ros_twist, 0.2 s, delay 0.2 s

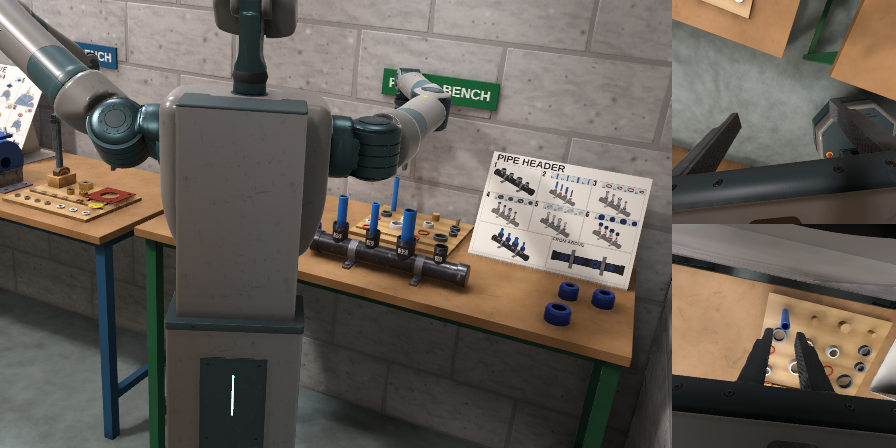R 798 -425 165, -1 1 -100, -42 -91 -1, 32. L 569 448 178, 0 0 -100, 0 -100 0, 128. Base. Camera -1213 -61 717, 93 -9 -35, -6 -99 8

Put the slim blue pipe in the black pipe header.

right_twist: {linear: {x: 0.001, y: -0.003, z: -0.001}, angular: {x: 0.00, y: 0.00, z: 0.00}}
right_gripper: {position: 0.032}
left_twist: {linear: {x: 0.000, y: 0.000, z: 0.000}, angular: {x: 0.00, y: 0.00, z: 0.00}}
left_gripper: {position: 0.128}
cmd_vel: {linear: {x: 0.000, y: 0.000}, angular: {z: 0.00}}
